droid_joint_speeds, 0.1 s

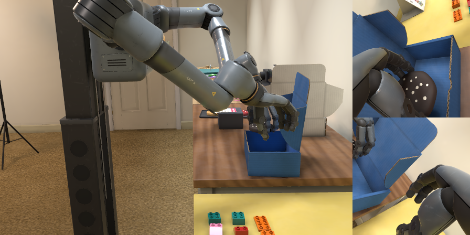R joints 18 99 -56 125 -4 -7 84, 496 -256 961, 23 13 -96, 83 49 26, 49, tips 16 14 123, 26 79 124, 6 80 125, -16 80 121. L joints 84 52 -111 116 39 -26 57, 497 -10 906, 0 2 -100, -55 83 1, 80, tips 16 -1 124, 28 -96 125, 6 -98 124, -17 -91 121. Torso joints 709. Base. Camera 297 -1220 1247, -7 97 -25, 100 6 -4

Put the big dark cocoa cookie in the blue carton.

[-0.07, -0.13, 0.01, -0.07, -0.08, -0.04, -0.03, 0.49, 0.000, 0.000, 0.000, 0.000, 0.000, 0.000, 0.000, 0.000, 0.000, 0.000, 0.000, 0.000, -0.03, -0.42, -0.02, -0.47, 0.10, 0.19, -0.09, 0.32, 0.000, 0.000, 0.000, 0.000, 0.000, 0.000, 0.000, 0.000, 0.000, 0.000, 0.000, 0.000, 0.043, 0.000, 0.000, 0.00]
